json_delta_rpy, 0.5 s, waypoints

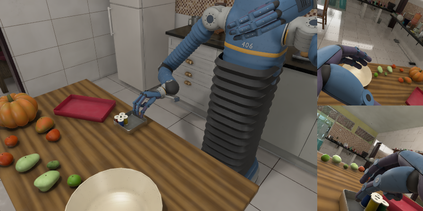R 633 -263 83, 74 1 -67, 63 -35 69, 17, tips 15 26 144, 24 58 143, 6 57 142, -9 32 71. L 626 172 604, 4 -87 -48, -99 -10 10, 116, tips 15 27 139, 23 -111 142, 6 -111 142, -11 -111 137. Camera 1244 427 745, -61 -56 -55, -68 74 0

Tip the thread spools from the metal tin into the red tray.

{"right": {"position": {"x": -54.3, "y": -58.2, "z": -0.3}, "rotation": {"roll": 15.6, "pitch": 9.6, "yaw": 18.7}, "thumb": {"thumb_x": 0.0, "thumb_y": -0.1, "thumb_z": 0.0}, "index": {"index_x": 0.1, "index_y": 0.3, "index_z": 0.1}, "ring": {"ring_x": 0.0, "ring_y": -0.7, "ring_z": -0.1}}, "left": {"position": {"x": -0.2, "y": -1.8, "z": 0.2}}}
